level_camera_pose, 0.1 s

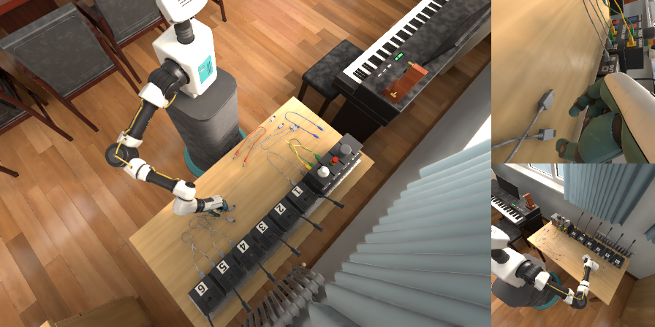R -114 1126 173, 40 82 -41, 72 0 69, 19, tips 15 23 124, 15 71 126, 6 43 74, -10 40 66, -22 40 59. Base. Camera 1199, 0 94 35, 100 0 0
R471781293540582459572500569019t500500500i500500500m500500500r500500500l500500500 B500500500

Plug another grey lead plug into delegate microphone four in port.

R471781293536584459575500566015t500504499i500496499m500500499
